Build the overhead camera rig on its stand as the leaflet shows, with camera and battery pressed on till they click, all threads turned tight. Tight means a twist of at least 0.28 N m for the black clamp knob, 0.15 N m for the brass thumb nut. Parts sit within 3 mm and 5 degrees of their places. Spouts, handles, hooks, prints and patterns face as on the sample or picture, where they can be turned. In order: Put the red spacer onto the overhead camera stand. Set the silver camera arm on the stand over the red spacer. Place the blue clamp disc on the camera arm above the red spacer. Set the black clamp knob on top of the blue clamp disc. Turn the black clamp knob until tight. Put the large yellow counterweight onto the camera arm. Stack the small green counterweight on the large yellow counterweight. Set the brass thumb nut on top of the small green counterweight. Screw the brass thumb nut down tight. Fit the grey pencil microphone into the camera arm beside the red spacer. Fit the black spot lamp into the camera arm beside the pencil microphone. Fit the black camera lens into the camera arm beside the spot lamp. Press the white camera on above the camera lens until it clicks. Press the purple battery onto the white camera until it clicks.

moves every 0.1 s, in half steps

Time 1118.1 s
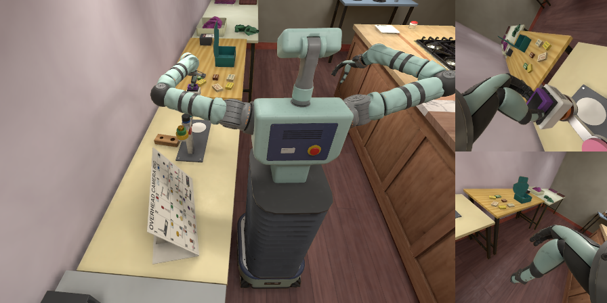C544 R638650533460591495487500599071t513497605i517581605m503581605e695612447 L452674559480598501489498401031t513482604i516439605m503438605e434632466

hold
L502498498
L504502497500498502500t503461482
L504502497
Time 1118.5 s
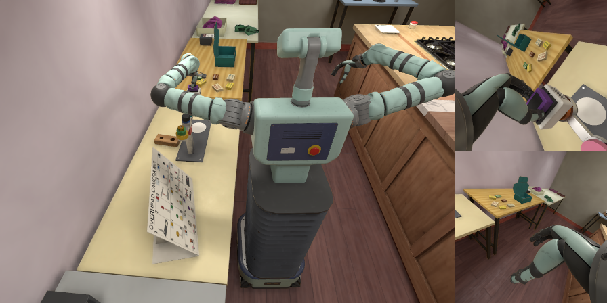C544 R638650533460591495487500599071t513497605i517581605m503581605e695612447 L452675559479598501489498401031t513482604i516439605m503438605e434633466

L504500497500498502500
L504498497
hold
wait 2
Lt502470489i501519495m501511497
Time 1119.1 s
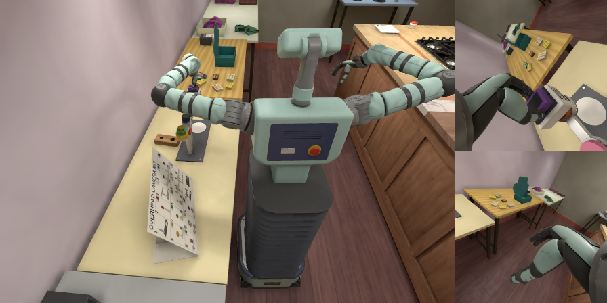C544 R638650533460591495487500599071t513497605i517581605m503581605e695612447 L452676559479598501490498401031t512482604i516439605m503438605e434633466

Lt500489498i500507499m500504499
Lt500501500i500499500m500499500
L502498498t500501500i499499500m500499500
Lt500501500i499498500m500498500
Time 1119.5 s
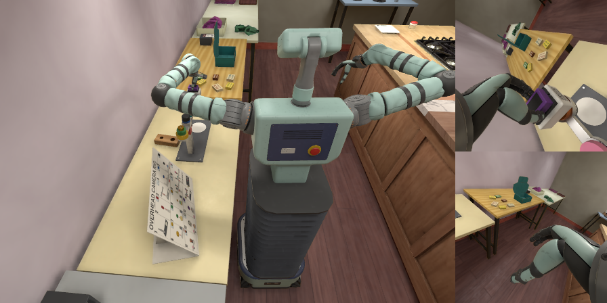C544 R638651533460591495487500599071t513497605i517581605m503581605e695612447 L452676559479598501490498401035t512485604i516437605m503437605e434633466

Lt500501500i500498500m500498500
Lt501506499i500494500m500495500
Lt501511499i501490500m500491500
Lt501508500i501493500m501494500
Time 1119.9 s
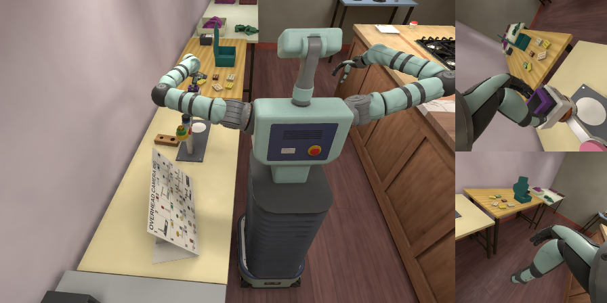C544 R638651533460591495487500599071t513497605i517581605m503581605e695612447 L452676559479598500490498401049t512492604i516429605m503430605e434633466

Lt500503500i501497500m501498500
Li501501500
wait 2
L500478498t500502500i500498500m500497500
L501458494t500508501i500492500m500492500
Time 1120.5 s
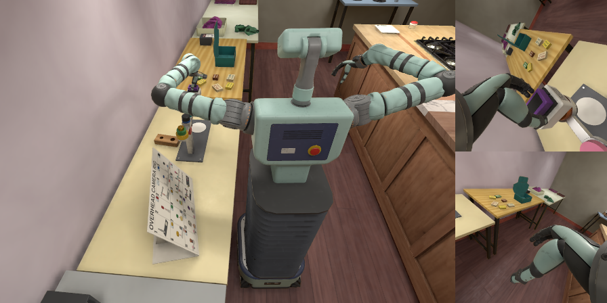C544 R638651533460591495487500599071t513497605i517581605m503581605e695612447 L452674559479598500490498401051t512493604i517429605m504429605e434633467

L509446479t501512501i500488500m500488500
L517442459
L523446445
L528454434
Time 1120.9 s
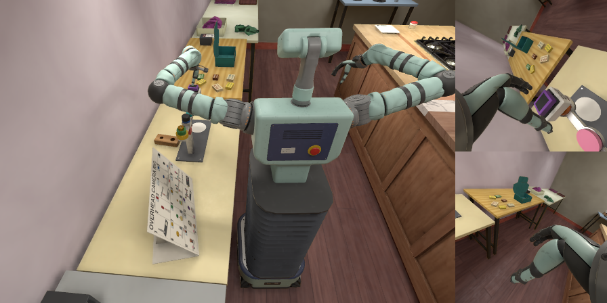C544 R638651533460591495487500599071t513497605i517581605m503581605e695612447 L455663552478598501490499401075t513505605i517417605m504418605e434625461

L527460432
L528464434
L523470447
L515478464
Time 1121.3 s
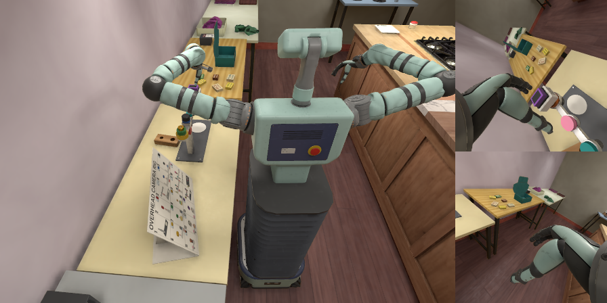C544 R638650532460591495487500599071t513497605i517581605m503581605e695613447 L461655538478598501490499401075t513505605i517417605m504417605e434615449

L508488481
hold
hold
hold
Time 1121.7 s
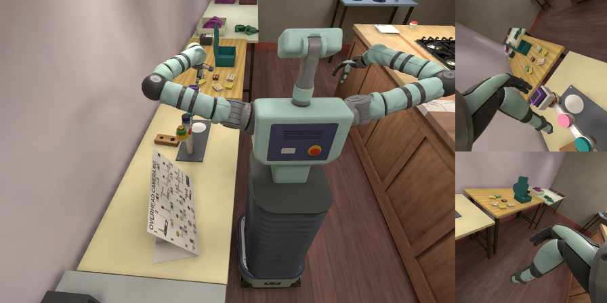C544 R638651533460591495487500599071t513497605i517581605m503581605e695613447 L462654536479598500490498401075t513505605i517417605m504417605e434614448

hold
hold
hold
hold
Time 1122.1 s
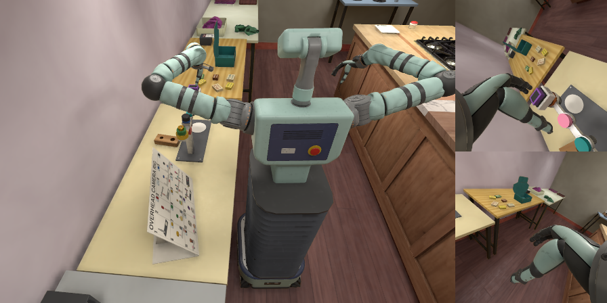C544 R638651532460591495487500599071t513497605i517581605m503581605e695613447 L462654536479598500490498401075t513505605i517417605m504417605e434614448

hold
hold
hold
hold
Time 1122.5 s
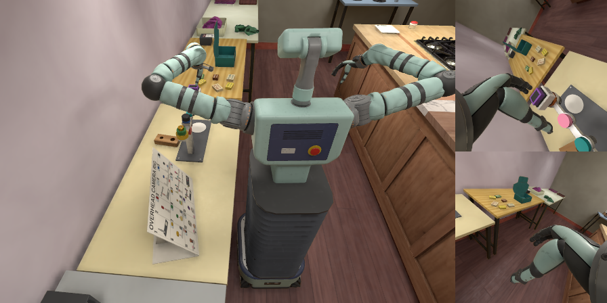C544 R638651533460591495487500599071t513497605i517581605m503581605e695613447 L462654536479598500490498401075t513505605i517417605m504417605e434614448

done
